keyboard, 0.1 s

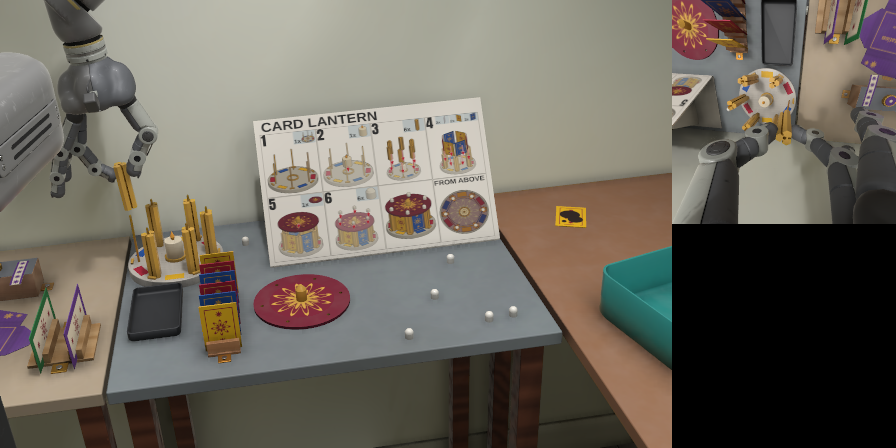R -371 502 1198, 9 100 1, -99 9 -14, 14, tips 0 -20 175, 30 96 176, 0 17 177, -30 95 176. Camera 688, -3 46 89, 100 6 0

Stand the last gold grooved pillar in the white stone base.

> f2 s1 j1 x14
